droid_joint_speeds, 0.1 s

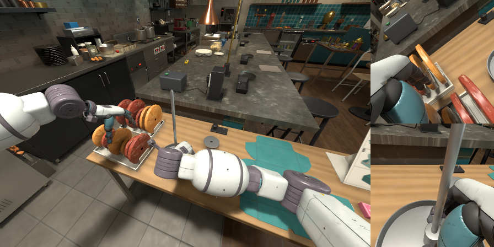R joints 78 21 -79 120 10 -109 128, 608 91 57, 27 31 -91, 74 -67 0, 41, tips 22 26 153, 30 87 155, 6 88 155. L joints 88 81 -66 121 69 -53 25, 641 360 182, 1 0 -100, -94 35 -1, 119, tips 21 14 152, 30 -130 153, 6 -130 155. Torso joints 432. Base. Head 6 41. Camera 222 8 624, 75 8 -66, 10 -99 0

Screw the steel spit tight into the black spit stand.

[0.06, 0.07, -0.05, 0.04, 0.05, 0.15, -0.07, 0.66, 0.000, 0.000, 0.000, 0.000, 0.000, 0.000, 0.000, 0.000, 0.000, 0.00, 0.00, 0.00, 0.00, 0.00, 0.00, 0.00, 0.00, 0.000, 0.000, 0.000, 0.000, 0.000, 0.000, 0.000, 0.000, 0.000, -0.001, 0.000, 0.000, 0.00, 0.00, 0.00]
